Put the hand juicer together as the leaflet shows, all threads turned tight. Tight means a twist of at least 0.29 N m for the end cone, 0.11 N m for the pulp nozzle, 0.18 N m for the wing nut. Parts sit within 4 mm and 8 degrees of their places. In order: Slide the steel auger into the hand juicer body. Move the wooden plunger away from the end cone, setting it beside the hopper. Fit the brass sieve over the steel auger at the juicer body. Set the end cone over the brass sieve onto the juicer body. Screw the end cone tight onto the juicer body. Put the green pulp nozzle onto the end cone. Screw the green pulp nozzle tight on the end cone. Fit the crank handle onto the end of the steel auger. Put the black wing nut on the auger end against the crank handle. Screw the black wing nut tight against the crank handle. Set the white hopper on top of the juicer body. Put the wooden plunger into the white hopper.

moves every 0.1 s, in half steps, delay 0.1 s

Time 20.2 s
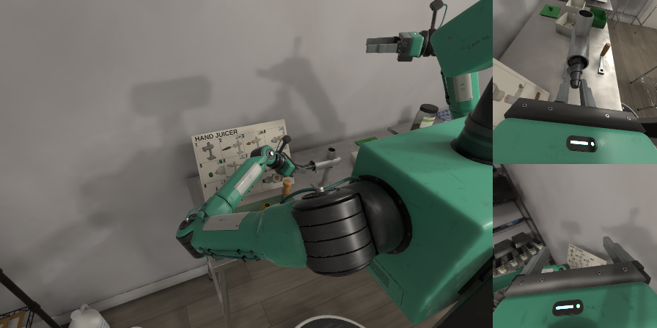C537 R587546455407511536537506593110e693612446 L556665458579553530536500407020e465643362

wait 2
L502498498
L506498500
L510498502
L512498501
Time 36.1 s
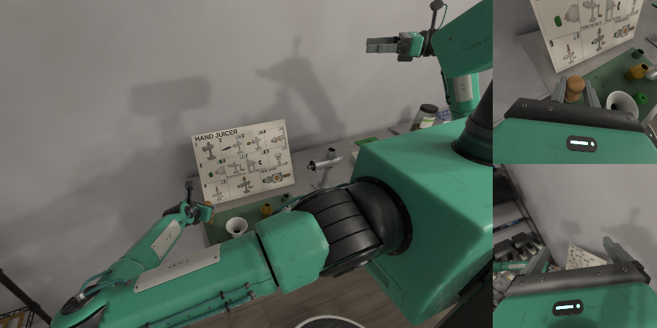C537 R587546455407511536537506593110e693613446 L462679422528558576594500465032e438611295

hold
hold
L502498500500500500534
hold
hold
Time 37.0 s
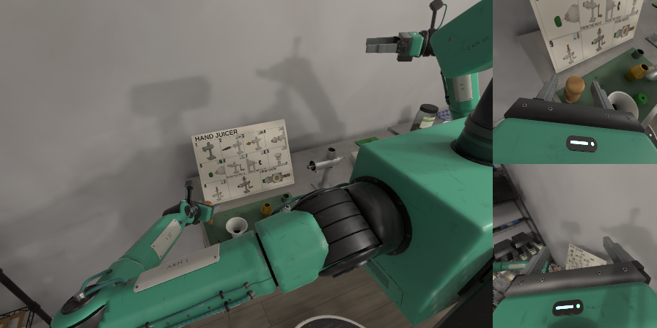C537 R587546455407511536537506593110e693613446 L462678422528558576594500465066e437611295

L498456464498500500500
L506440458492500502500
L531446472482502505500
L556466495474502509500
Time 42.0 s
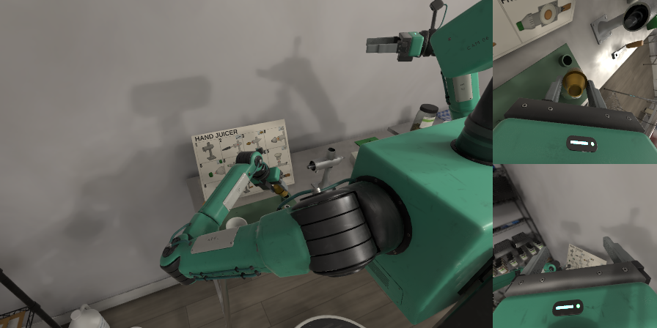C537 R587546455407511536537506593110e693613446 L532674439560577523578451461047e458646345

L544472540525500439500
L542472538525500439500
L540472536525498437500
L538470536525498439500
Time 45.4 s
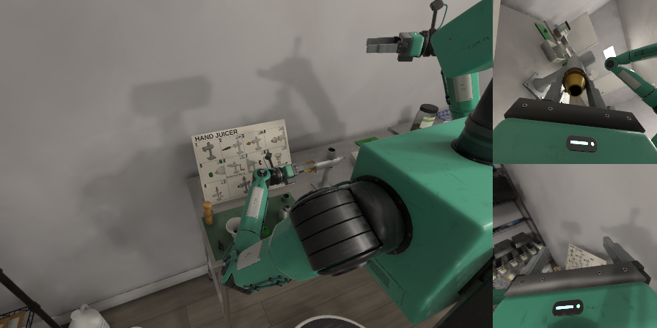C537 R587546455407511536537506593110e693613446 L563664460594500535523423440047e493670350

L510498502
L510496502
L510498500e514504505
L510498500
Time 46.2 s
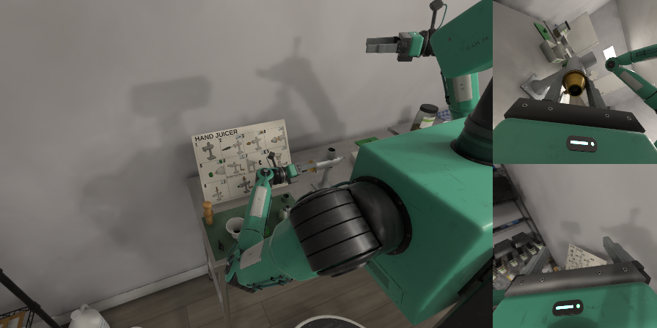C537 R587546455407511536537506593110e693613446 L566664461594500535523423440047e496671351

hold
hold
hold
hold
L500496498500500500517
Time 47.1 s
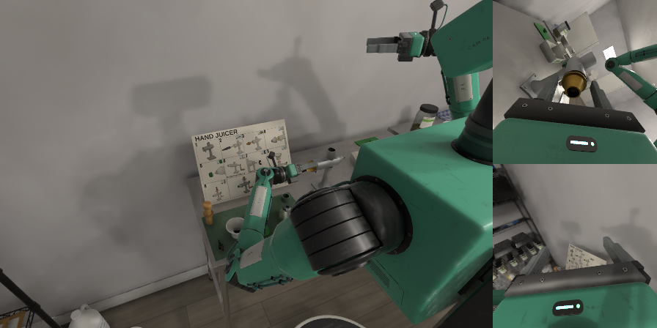C537 R587546455407511536537506593110e693613446 L566664462594500535523423440064e496671352

L482498491
L465500484500500502516
L448506470493498512500
L444512459485498525500
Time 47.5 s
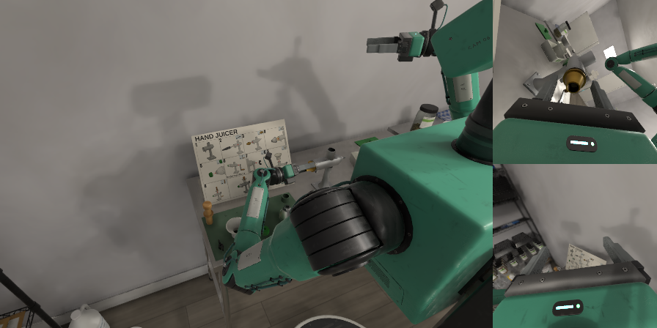C537 R587546456407511536537506593110e693613446 L560664459593504536526423442080e491670348

L452516454476498537500
L468520454470496548500
L478524455466496552500e420440506
L478524455466494552500e437444515
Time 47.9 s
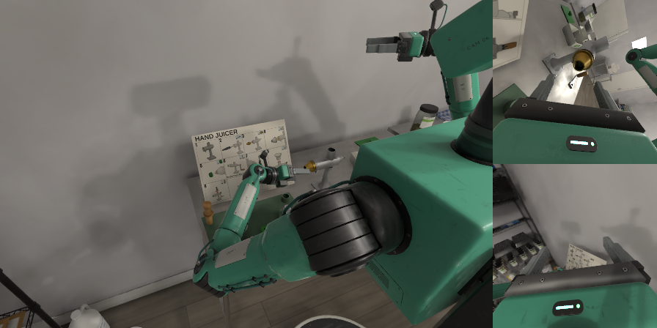C537 R587546455407511536537506593110e693613446 L553669450586539534551425458080e472659345

L476524455466492552500
L474522453469492554500
L472520453469490554500
L472520453469490554500
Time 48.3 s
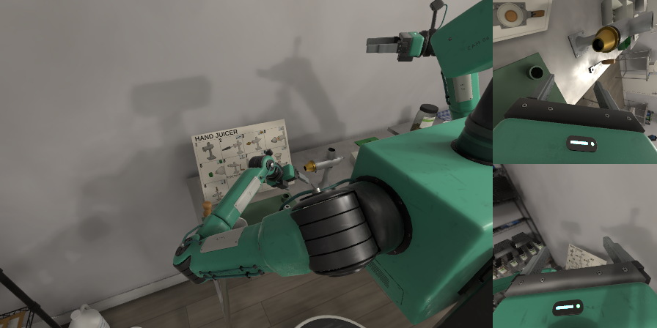C537 R587546455407511536537506593110e693613446 L547673441562575525579443477080e463649350

L472520451469488554500
L470516451471488556500
L470514451473488555500
L472512453475488553500
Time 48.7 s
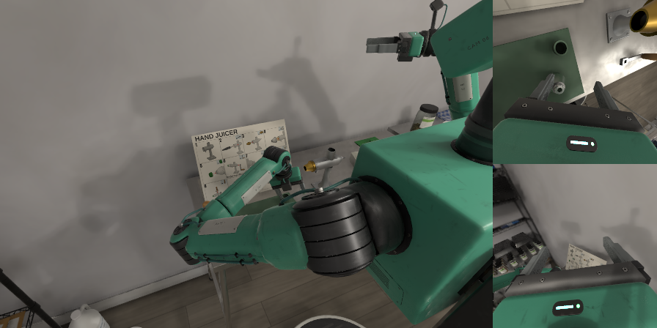C537 R587546455407511536537506593110e693613446 L541677432531594513595470492080e462643357

L476510459478488545500
L482506469484492535500
L489502481491496518500
hold
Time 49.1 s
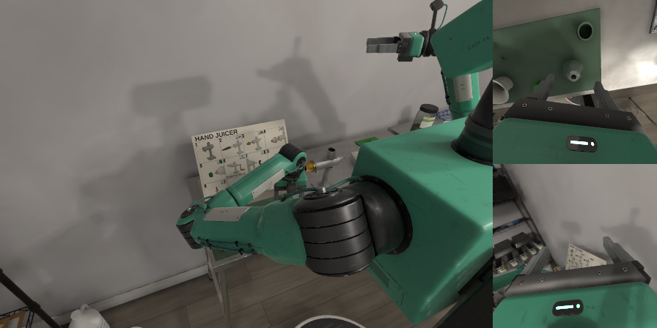C537 R587546455407511536537506593110e693613446 L537679425501600501600499502080e465640366

hold
L500500498500500500500
L500502498
L502516498
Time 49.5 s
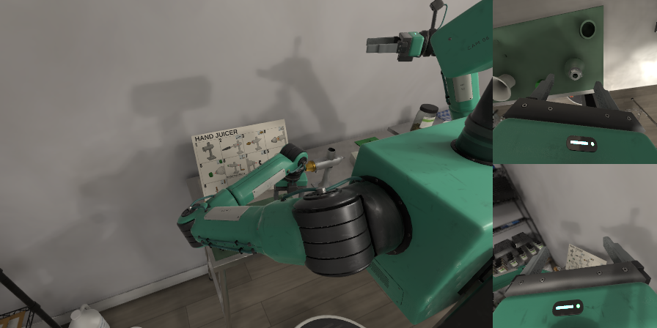C537 R587546455407511536537506593110e693613446 L537679425500600500600500502080e465639367

L502532498498500500500
L500548498
L500554498
L500556498
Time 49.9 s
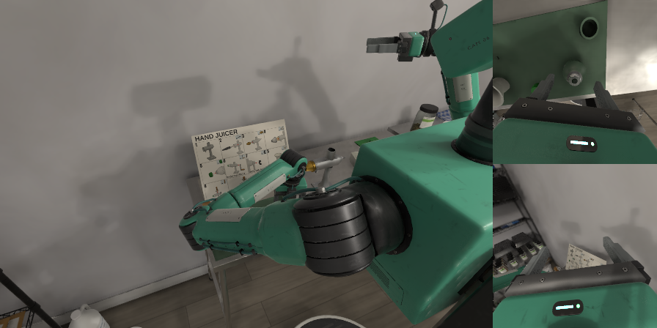C537 R587546455407511536537506593110e693613446 L537687425500600499600500502080e466641366

L500554498
L498542498
L500532498
L500520498
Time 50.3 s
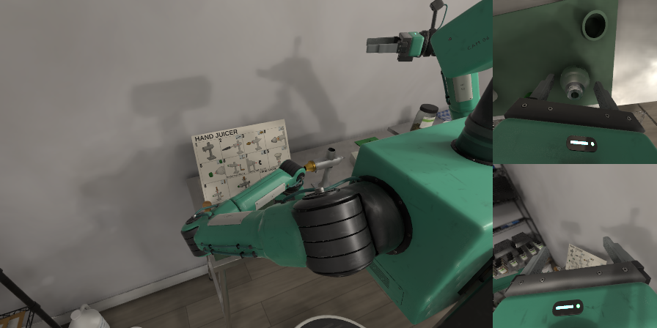C537 R587546455407511536537506593110e693613446 L537697425500600499600500502080e467645364

L500510498
hold
hold
L500498498500500500464
hold
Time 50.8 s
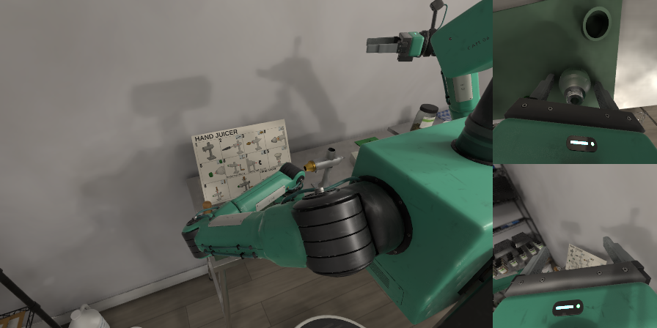C537 R587546455407511536537506593110e693613446 L537699425500600499600500502080e468646363

hold
hold
hold
hold
L500480498
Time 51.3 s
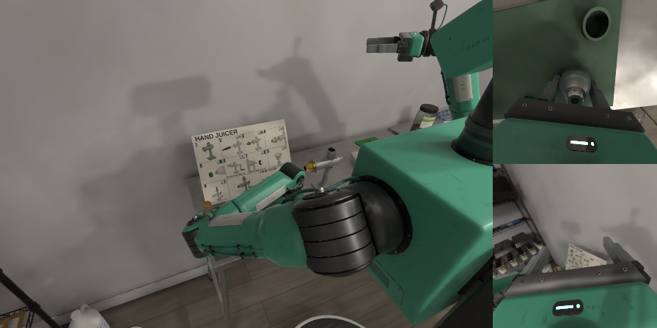C537 R587546455407511536537506593110e693613446 L537699425500600499600500502057e468646363

L500458500502500498500
L504434506506498490500
L511426513507496476500
L517438527512492459500
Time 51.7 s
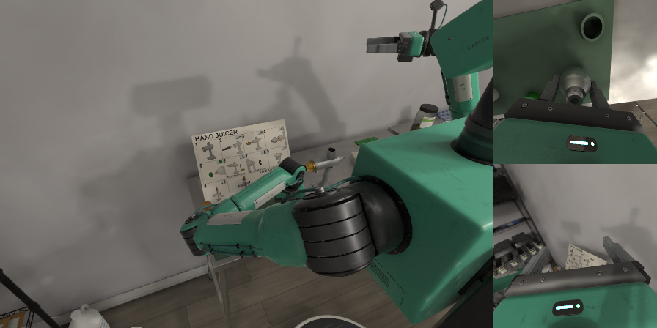C537 R587546455407511536537506593110e693613446 L538690426505600502600495503057e465643363

L524458539517488445500
L526470543519486437500
L526468545519486435500
L524466545517488435500
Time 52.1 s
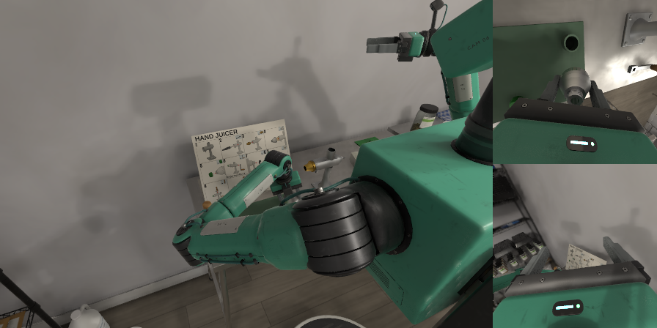C537 R587546455407511536537506593110e693613446 L542682433537592512592462508057e463646356

L524466545515488433500
L522464545515490433500e532550462
L522462545515490433500
L520462543513492433500
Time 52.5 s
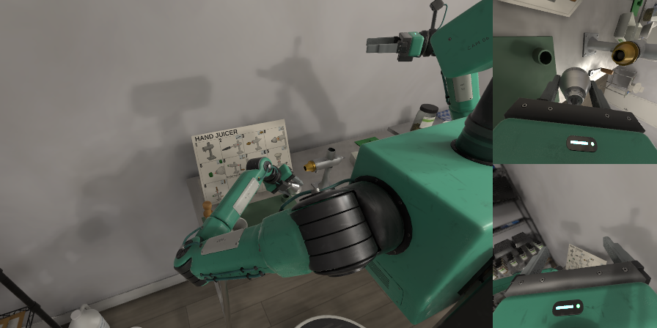C537 R587546455407511536537506593110e693613446 L547675443573564525564424508057e466653347

L518462541511492433500
L516460541511494433500
L518462539511496437500
L524472531508498458500
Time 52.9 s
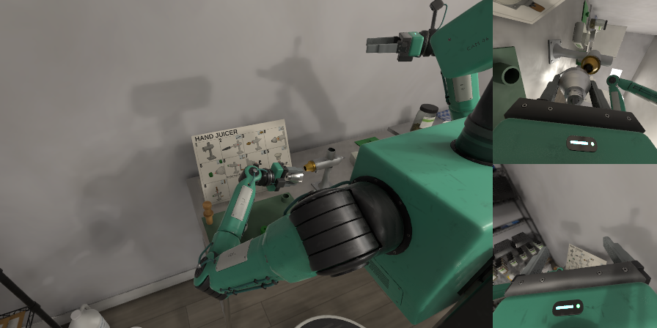C537 R587546455407511536537506593110e693613446 L551667453593516534516401503057e483667344

L529484521503498478500
L520492509502498492500
hold
hold
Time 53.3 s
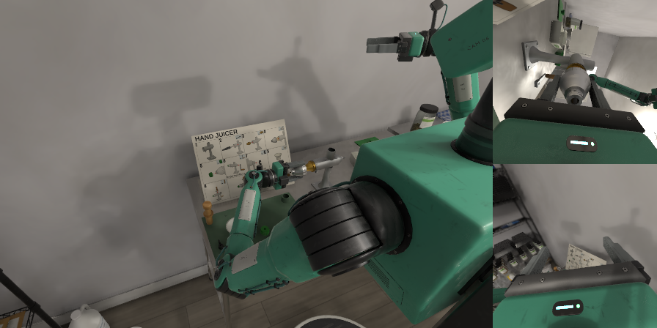C537 R587546456407511536537506593110e693613446 L556664457594500535500400500057e489670346

hold
hold
hold
L518494505500502500500
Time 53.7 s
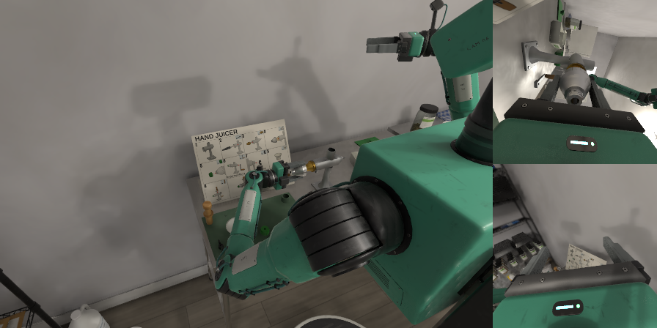C537 R587546455407511536537506593110e693613446 L556664457594500535500400500057e489670346

L535492510
L545492514
L541496512e527502523
L526498507e521502515
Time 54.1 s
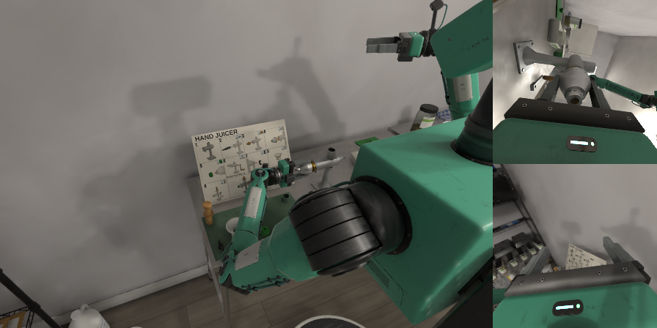C537 R587546455407511536537506593110e693613446 L563663460594500534500400500057e492670350

Le510500507
hold
hold
hold
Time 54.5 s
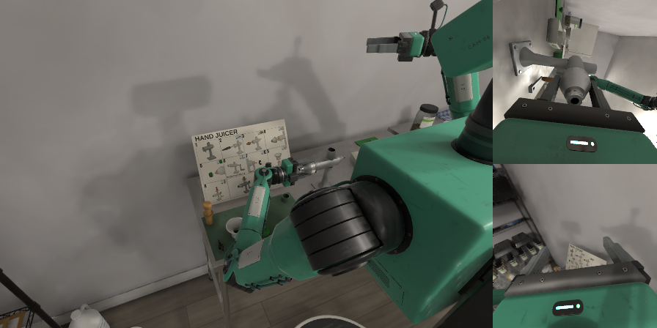C537 R587546455407511536537506593110e693612446 L565663461594500534500400500057e494670351

hold
L498496496
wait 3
L502498498
L504498500
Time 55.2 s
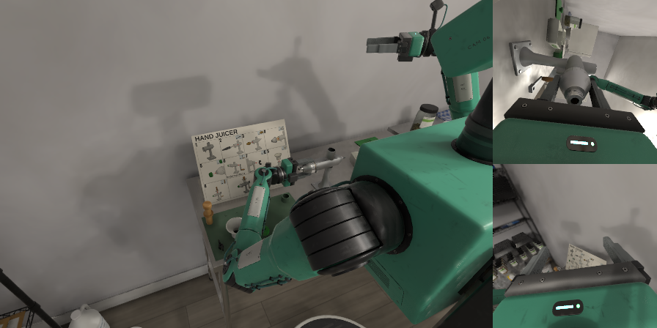C537 R587546455407511536537506593110e693613446 L565663461594500534500400500057e494670351

L506498502
L508496502
L508498500
L498496496
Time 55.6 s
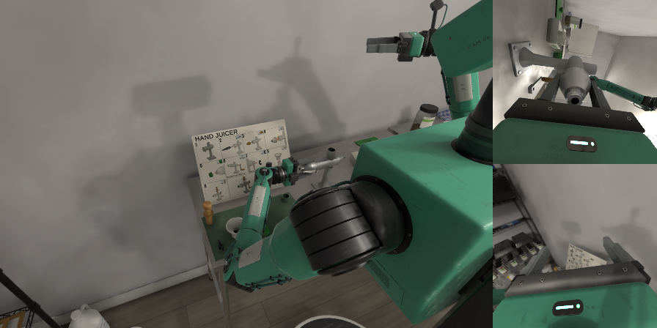C537 R587546455407511536537506593110e693613446 L566663461594501534500400501057e495670351

hold
hold
hold
hold
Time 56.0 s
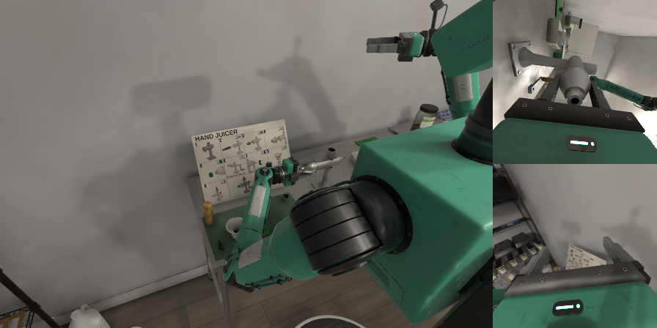C537 R587546455407511536537506593110e693613446 L565663461594500534500400500057e495670351

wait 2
L502498498
L506498500
L506498500
L506496500
